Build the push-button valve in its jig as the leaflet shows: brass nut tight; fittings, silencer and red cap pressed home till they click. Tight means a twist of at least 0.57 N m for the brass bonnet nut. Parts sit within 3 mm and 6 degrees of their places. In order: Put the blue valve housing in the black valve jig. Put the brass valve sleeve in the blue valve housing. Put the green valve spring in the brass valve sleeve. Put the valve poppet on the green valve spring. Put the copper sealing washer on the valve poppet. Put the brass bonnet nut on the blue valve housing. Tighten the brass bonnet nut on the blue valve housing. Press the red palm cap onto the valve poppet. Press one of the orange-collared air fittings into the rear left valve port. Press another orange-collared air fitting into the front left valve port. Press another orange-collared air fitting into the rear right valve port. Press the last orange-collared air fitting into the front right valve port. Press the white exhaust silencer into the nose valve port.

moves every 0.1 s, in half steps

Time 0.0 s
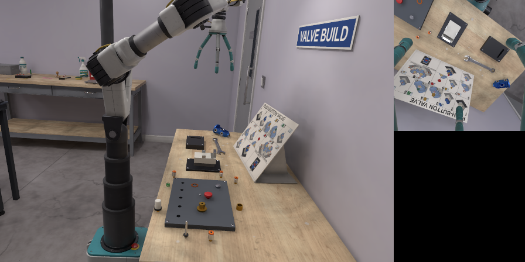C519 R523528555500600500498500600175t500404700i583548700m417548700e497477473

R497498503
hold
R497500503e502500495
Re503494492
Re505488491
Re506484489
Re506480489
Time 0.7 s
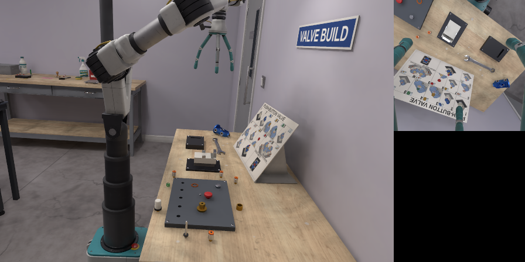C519 R523528555500600500498500600175t500404700i583548700m417548700e498475473

Re508476488
Re508474488
Re510474487
Re510472487
Re510470487
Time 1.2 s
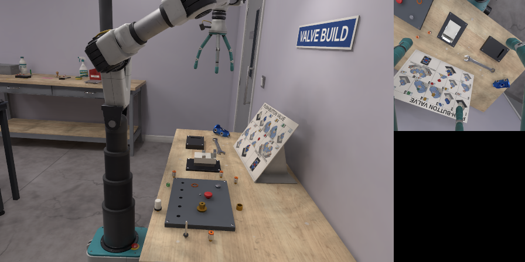C519 R523528555500600500498500600175t500404700i583548700m417548700e499469471

Re509470490
Re509474490
Re507478490
Re507480490
R498496501
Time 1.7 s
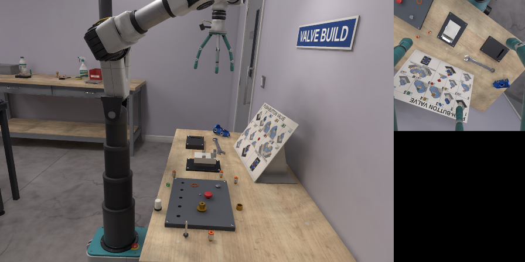C519 R523528555500600500498500600175t500404700i583548700m417548700e501463470

Re504490494
hold
hold
hold
hold
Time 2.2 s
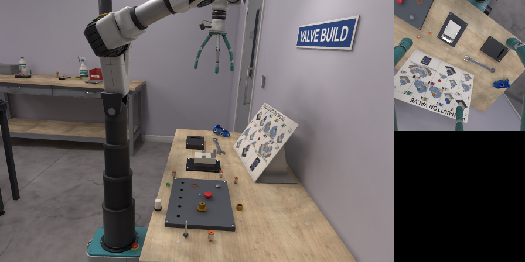C519 R523528555500600500498500600175t500404700i583548700m417548700e501462469

B500501500
B500507500
B500519499
R496498511 B500532498
B500543498
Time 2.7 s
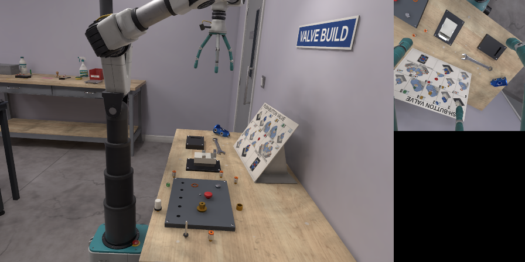C519 R523528562500600501498499600175t500404700i583548700m417548700e501461478

B500552498
B501559498
B501562498
B500562498
B500561497
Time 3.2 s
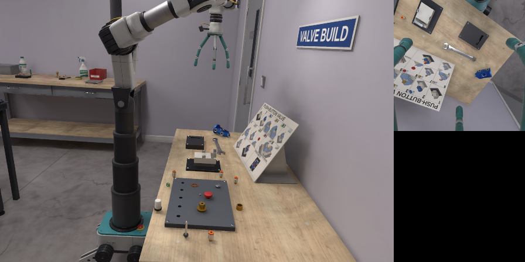C519 R523528598500600500499500600175t500404700i583548700m417548700e501461510

B501558497
B501552498
B500543499
B500533499
B500522499
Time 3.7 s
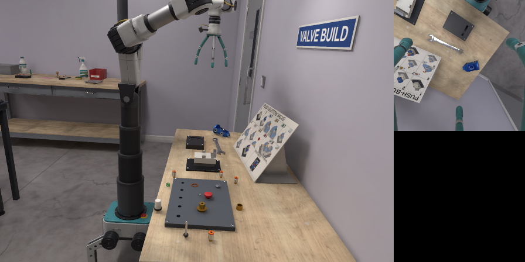C519 R523528622500600500500500600175t500404700i583548700m417548700e499462533

hold
hold
hold
hold
hold
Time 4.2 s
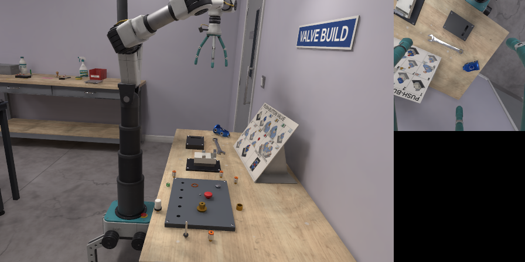C519 R523528619500600501500499600175t500404700i583548700m417548700e499462534

hold
hold
hold
hold
hold
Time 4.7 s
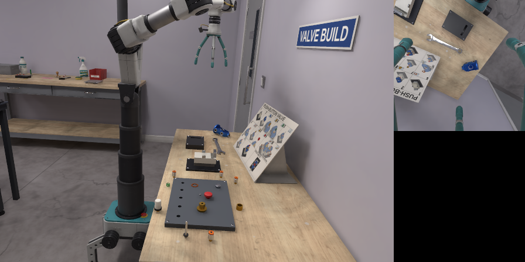C519 R523528621500600500500500600175t500404700i583548700m417548700e499462536

hold
R502512505500496500500t500505500i496498500m504498500 B500500500
R507526512501492502500t500510500i491495500m509495500
R515544520501488502500t500512500i490494500m510494500
R519556524503484503500t500511500i491495500m509495500
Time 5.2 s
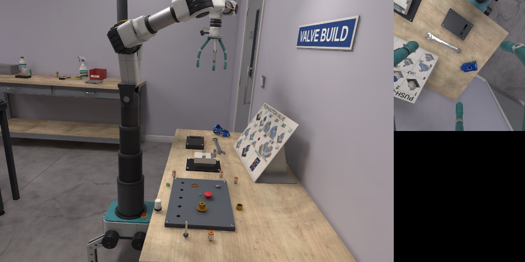C519 R525533623499600500495499600156t500416700i573542700m427542700e501464537

R525568528503480503500t500511500i491495500m509495500
R529580531505476502500t500511500i491495500m509495500
R532588534505474502500t500511500i491495500m509495500
R536596537505472502500t500511500i491494500m509494500
R538600536506472504500t500511500i490494500m510494500
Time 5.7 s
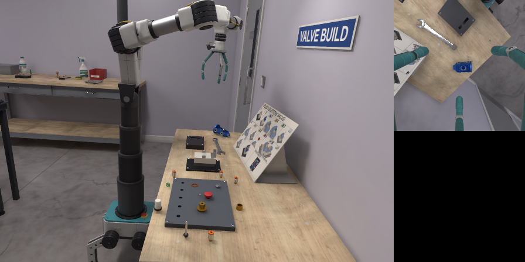C519 R531550629496600503478496597121t500435700i558533700m442533700e506474542

R538600538506470504500t500511500i490494500m510494500
R538600538507470501500t500511500i490495500m510495500
R537600539507470501500t500511500i490494500m510494500
R536600537507470501500t500510500i490494500m510494500
R538600536507468501500t500511499i486492499m514492499
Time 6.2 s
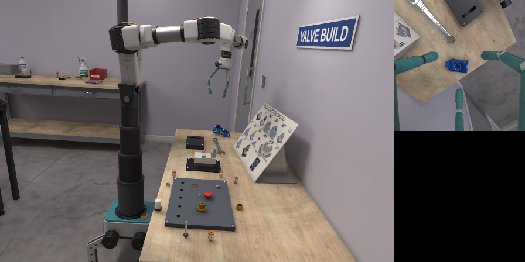C519 R539571636492599507457490590084t500453700i542524700m458524700e512489549

R538600536507468501500t500501500i499500500m501500500
R538602536509470500500t500505499i494497499m506497499
R537600539509472500500t500498500i503502500m497502500
R538600538509472500500
R538600538507474501500
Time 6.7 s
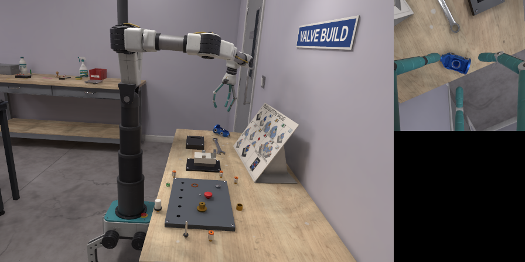C519 R548592644488599510439484578079t500454699i539523699m461523699e514504558

R538600536506474499500
R532596534506478499500
R527590532505480498500
R521582528505486498500
R517572523504488498500
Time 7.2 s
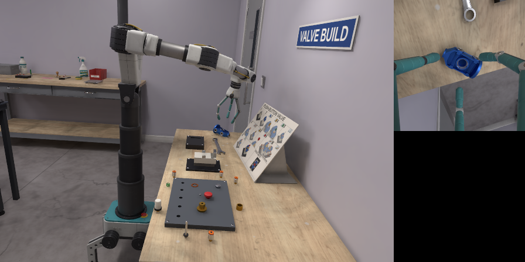C519 R554612650485598512429481568080t500454699i540523699m460523699e513518570

R510560518504492498500
R504548514
R500530509
hold
hold
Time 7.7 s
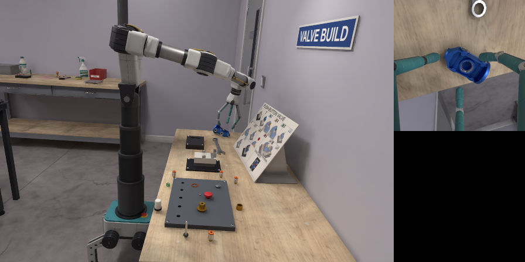C519 R555620652485598513427480565080t500454699i540523699m460523699e512524575

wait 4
R495496504
hold
hold
R496496502
hold
hold
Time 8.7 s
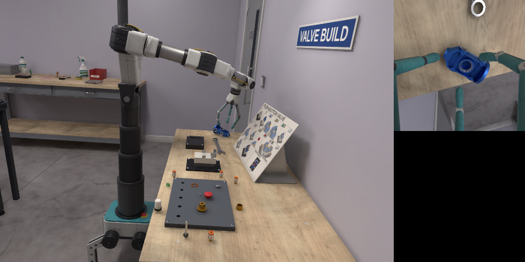C519 R555619653486598513427480565080t500454699i540523699m460523699e512524575

hold
R501514506495498504500
R502530510492496506500
R499542513491496508500
R497544512492496506500
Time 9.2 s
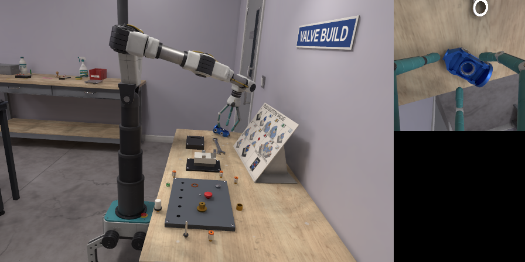C519 R555624654482598509427480565080t500454699i540523699m460523699e510527582

R495542509
R492540506
R491538504
R491532504
R493522503
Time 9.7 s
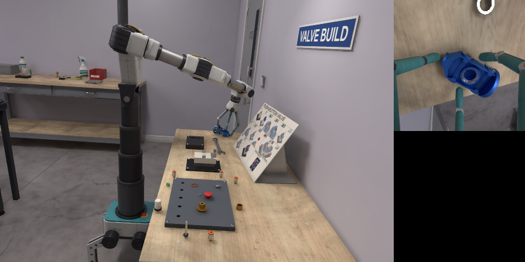C519 R554632655481598508426480564080t500454699i540523699m460523699e507532589

R495510502500500500500
hold
Rt500503500i498499500m502499500
Rt500505500i496497500m504497500
Rt500505500
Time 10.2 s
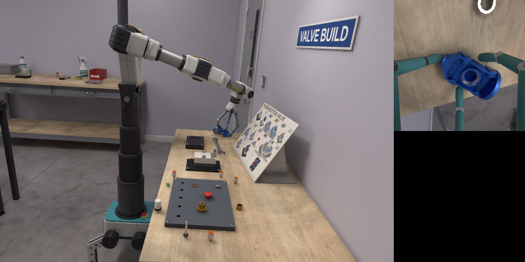C519 R554633655481598508426480564073t500458699i537521699m463521699e507533590

Rt500505500i496498500m504498500
Rt500505500i496498500m504498500
Rt500505500i496498500m504498500
Rt500499500i496498500m504498500
Ri496498500m504498500
Rt500509498i490494498m510494498
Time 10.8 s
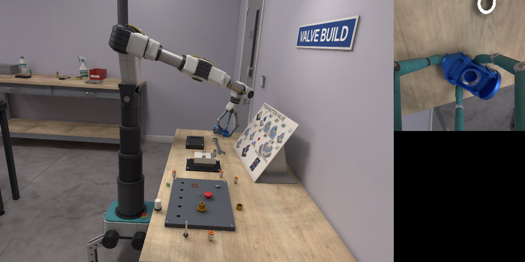C519 R554633655481598508426480564064t500460699i533518700m467518700e507533590

Rt500528493i469482490m531482490
Rt500543486i450472478m550472478
Rt500542485i444470473m556470473
Rt500538487i444470473m556471473
Rt500536488
Ri443470472m557470472
Ri443471472m557471472
hold
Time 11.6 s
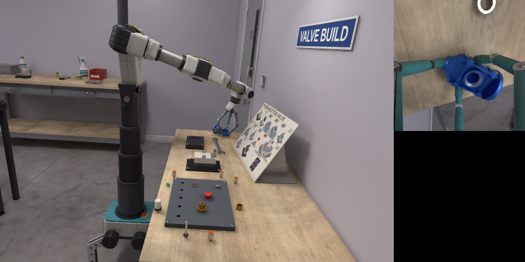C519 R554633655480598508426480564053t500471696i531517698m470517698e507533590

Ri443472473m557472473
hold
R498494501
R498488501t500534489i443473473m557474474
R498480501
R496470502
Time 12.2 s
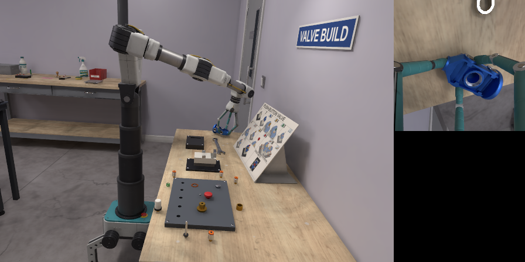C519 R554632655480598508426480564053t500472696i530518699m470517699e507533589

R496454502i443474473m557475474
R496436502
R496428502
R498430501
R496448502t500531490i443474474m558475474
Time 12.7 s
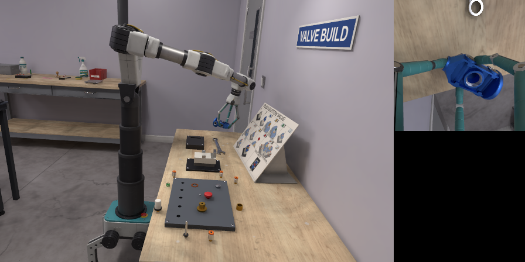C519 R554620655481598508426481564053t500473696i530518699m470518699e510526584

R498468501
R496484502
Ri442475473m558476473
Rt500530491
hold
B500499500
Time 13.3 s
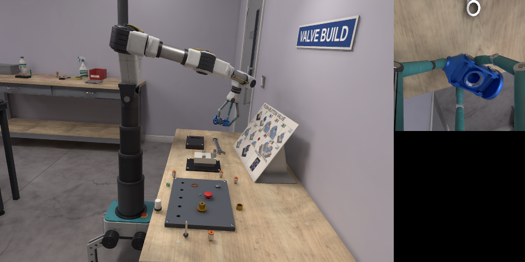C519 R554618655481598508426481565053t500473696i530518699m470518699e511524583

B497491500
R498496501t500528492i442476473m559477473 B491478500
B486464500
B483454499
R496492480503500501500 B482452499
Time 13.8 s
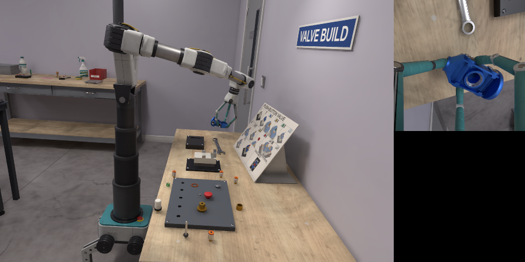C519 R549618642481598507426481565053t500473696i530519699m470519699e506524568

B484457500
Rt500526493i441477473m560478473 B488470500
B494486500
hold
hold
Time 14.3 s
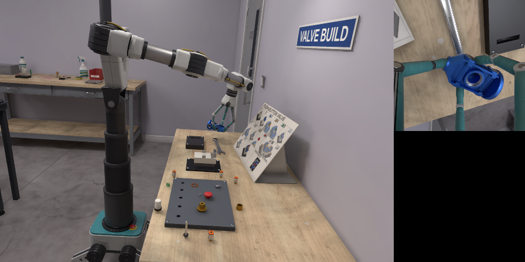C519 R543618624480598508426480564053t500473697i531519699m470519699e500524557

hold
Rt500524493i440478472m560478472
hold
hold
hold
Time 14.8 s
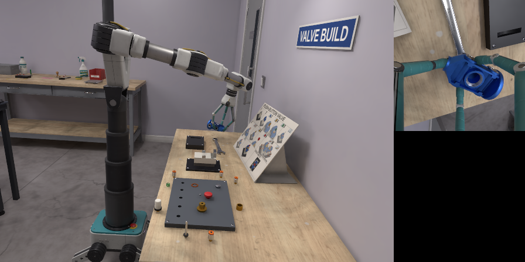C519 R543618627480598507426480565053t500473697i530519699m470519699e500524556

Rt500523494i439479472m561479472
hold
R498496505
Rt500522494
hold
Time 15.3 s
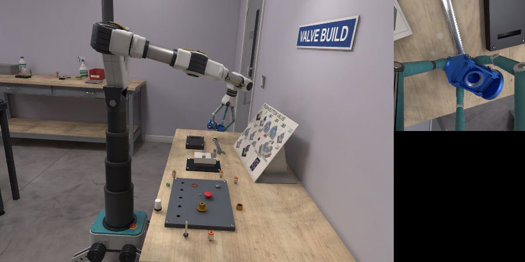C519 R544618627480598508426480565053t500473697i530519699m470519699e500524556

hold
R493494494502492499500
R490492482505478498500
R483488466508458494500
R477486451511438491500
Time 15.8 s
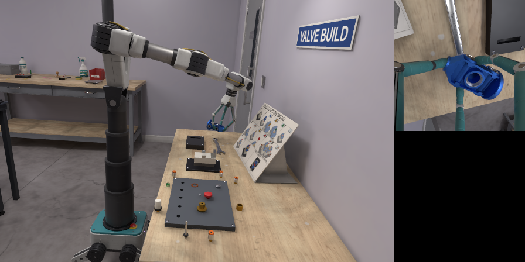C519 R543618625481598507420480556053t500473697i530519699m470519699e501523552

R471484439513422490500
R467484429513412490500
R465482426513406490500
R465480426512402488500
R465480426510400489500
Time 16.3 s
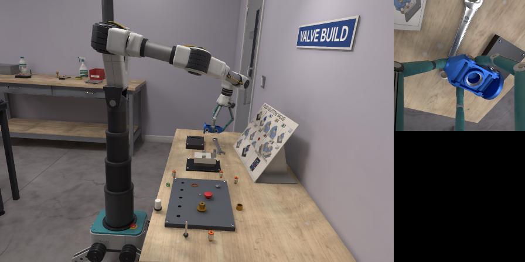C519 R537615610486599506401486498053t500473697i530519699m470519699e502519532

R463482426510400489500t500521495
R464482428511400491500
R467482429509402490500
R467482429509402490500
R468484431507400490500
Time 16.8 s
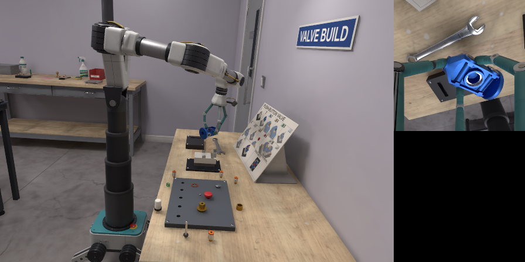C519 R531612595491599505426496433053t500473697i530519699m470519699e500515514

R468484431505400491500
R468484431503400492500e477478433
R468482431503400492500e474478431
R468482431502400490500e473474433
R465484430502400490500
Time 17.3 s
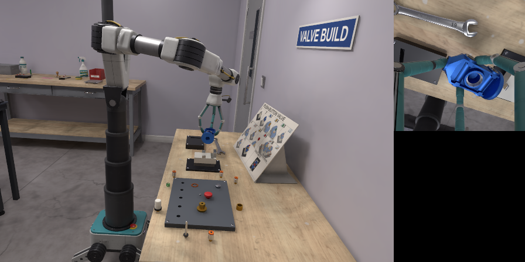C519 R525610580495600503488503401053t500473697i530519699m470519699e495511499

R465482430502400490500
R467482429500400491500
R467482429499400492500
R465482426497400493500
R464482422495400493500
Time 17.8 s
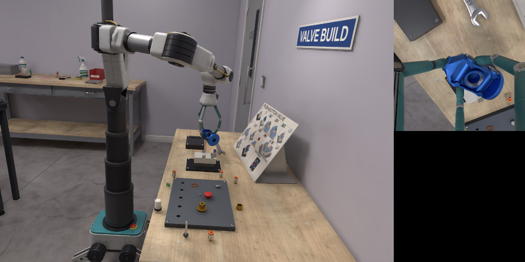C519 R519607565500600503556502417053t500473697i530519699m470519699e486507485

R461482417495400493500e445474428
R460480413494400492500
R460482413495402493500
R459486417495408493500
R468502431495424493500
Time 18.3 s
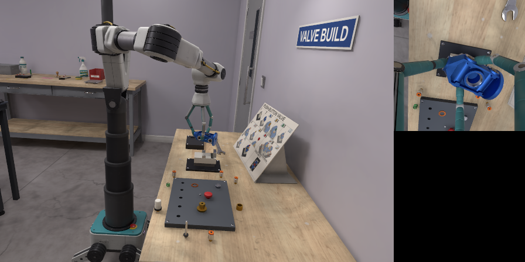C519 R511604546504600501596496473053t500473697i530519699m470519699e473503470

R476516450496442495500
R485520470497464497500
hold
R495504498497494499500
hold
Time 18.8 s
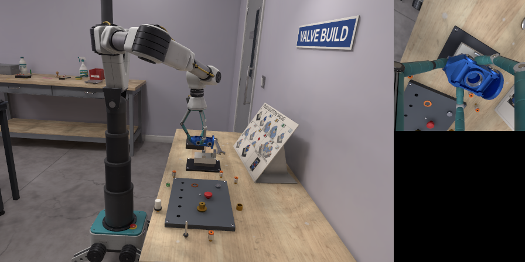C519 R508607539506600501600494500053t500473697i530519699m470519699e468504465

hold
hold
R496496502499500498500
R497500503499500494500
R495504504500502491500t500520495m561479471
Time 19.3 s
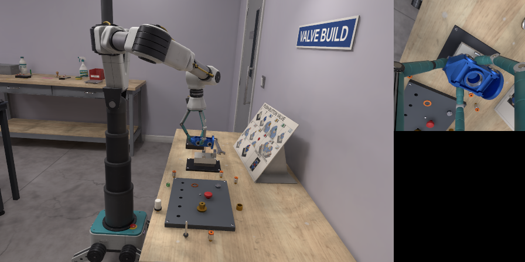C519 R508608539507600500600493500053t500473697i530519699m470519699e468504465

R495508504500504491500
R495510504500502491500
R495510504499502494500
R497510503
R497510503
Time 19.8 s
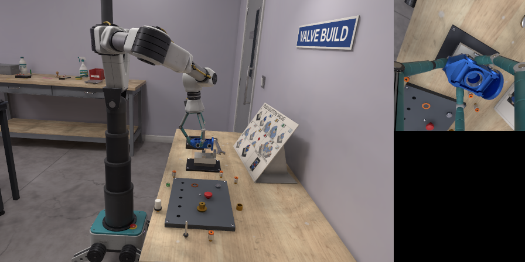C519 R508611540511599500599489498053t500473697i530519699m470519699e467505464

R499510503
R499510503
R499510503
R497510503
R497510503
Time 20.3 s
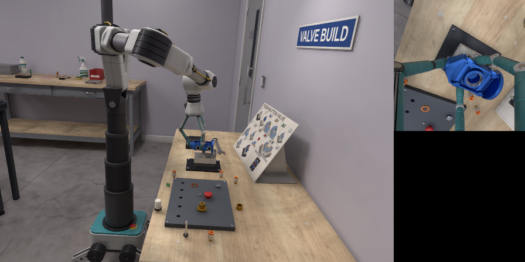C519 R508614540511599500599489498053t500473697i530519699m470519699e468507465

R497510503
R496510502
R498510501
R498510501
R499510503
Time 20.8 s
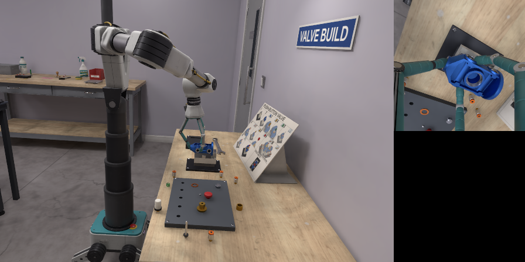C519 R508617540511599500599489498053t500473697i530519699m470519699e469508465

R497510503
R497510503
R496512502
R498514501
R499494503500500500500
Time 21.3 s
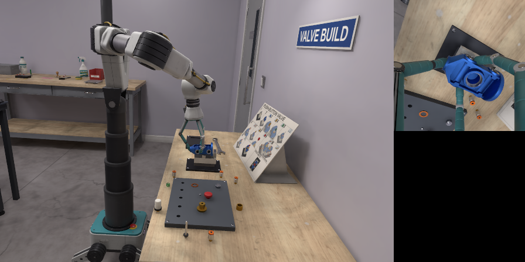C519 R509619540513599500599487498053t500473697i531519699m470519699e469509466

R498492501
hold
hold
hold
hold
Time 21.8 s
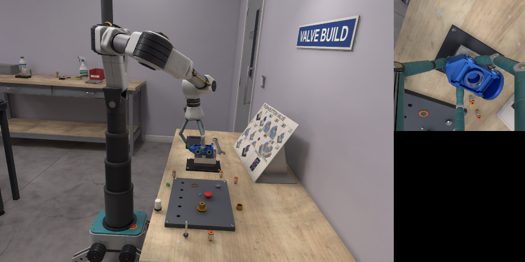C519 R509618540512599500599488498053t500473697i531519699m470519698e469509465

R497488503500500500500e497488499
R496482502e494486496
R497476503
R496476502
hold
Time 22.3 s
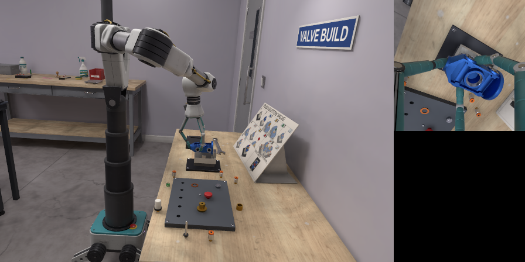C519 R508615540512599500599488498053t500473697i530519699m470519699e468507465

R499486503
hold
hold
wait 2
R499496503500500500500
R499496503501500502500
